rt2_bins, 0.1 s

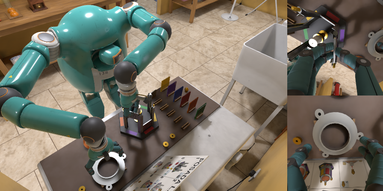R 535 -286 88, -1 1 -100, 0 100 1, 104, tips 0 -61 145, 12 60 147, -12 60 147. L 462 -100 168, -5 9 -99, 47 -88 -11, 0, tips 0 7 145, 12 -8 146, -12 -8 146. Base. Camera 847 -362 777, -51 44 -74, 65 76 0

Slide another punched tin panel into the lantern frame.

0 128 128 128 128 128 128 44 128 128 128 128 128 128 128 128 128 128 128 112 128 129 128 255 128 128 128 128 128 128 128 128 128 128 128 128
